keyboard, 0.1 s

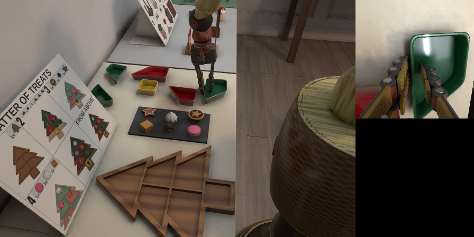R 123 677 988, 15 99 -2, 98 -15 -12, 20. Camera 1481, 1 65 76, 100 -1 0

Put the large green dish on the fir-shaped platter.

> x20
